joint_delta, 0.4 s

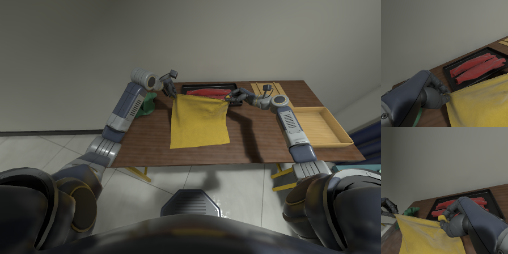R joints 55 48 -64 64 106 -54 -2, 605 -201 172, 0 89 -46, 100 1 1, 0, tips 15 45 122, 21 55 125, 4 54 125, -13 50 122, -27 52 109. L joints 24 49 -48 82 34 -73 37, 619 86 190, 1 -34 -94, -100 -1 -1, 0, tips 14 -41 125, 22 -51 126, 3 -48 126, -13 -47 122, -28 -49 109. Torso joints 646. Base. Head 0 57. Camera 104 -1 674, 54 0 -84, 0 -100 0

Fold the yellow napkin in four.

R448487547409549485365500t501507498i500494497m500499498r500500500l500500500 L534415481561423550503500t502484494i499509497m501505498r500500500l500499500 B500500500
